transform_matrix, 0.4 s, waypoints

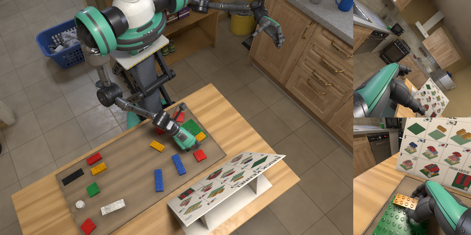R 538 -111 928, 3 48 -88, 100 -8 0, 15, tips 15 26 124, 16 67 125, 7 45 63, -10 43 56, -22 42 51. L 475 377 1190, 39 -92 -2, -92 -39 2, 96, tips 15 12 123, 21 -106 124, 4 -106 125, -13 -107 122, -28 -104 102. Base. Camera 892 -485 2014, -40 31 -86, 66 75 -4
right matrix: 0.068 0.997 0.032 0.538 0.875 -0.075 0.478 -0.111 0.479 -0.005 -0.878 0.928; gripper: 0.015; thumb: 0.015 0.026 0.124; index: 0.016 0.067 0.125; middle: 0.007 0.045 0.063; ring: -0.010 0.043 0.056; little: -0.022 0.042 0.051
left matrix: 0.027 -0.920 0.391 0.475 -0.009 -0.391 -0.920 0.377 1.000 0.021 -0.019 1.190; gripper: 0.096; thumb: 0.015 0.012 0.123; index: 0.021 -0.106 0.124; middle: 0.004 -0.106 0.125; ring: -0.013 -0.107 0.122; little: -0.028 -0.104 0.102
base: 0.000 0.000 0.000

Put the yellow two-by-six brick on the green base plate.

right matrix: 0.069 0.997 0.031 0.537 0.876 -0.075 0.477 -0.112 0.478 -0.005 -0.878 0.926; gripper: 0.000; thumb: 0.017 0.045 0.118; index: 0.018 0.048 0.119; ring: -0.011 0.043 0.055; little: -0.021 0.041 0.052
